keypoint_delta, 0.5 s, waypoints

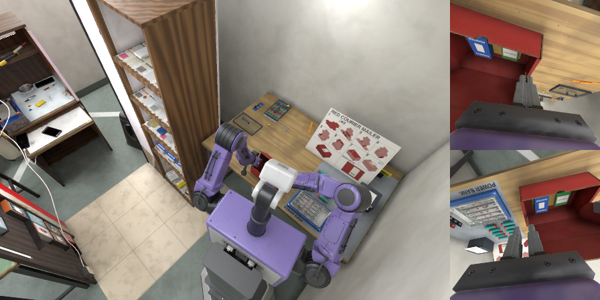R 300 1123 594, 37 86 36, -68 -2 73, 17. L 190 1181 763, 44 80 41, -73 6 68, 2. Base. Camera 1442, 0 82 58, 100 0 0

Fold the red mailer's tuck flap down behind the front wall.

R506399552432527476454526451 L501501501501502495495502502 B500500500
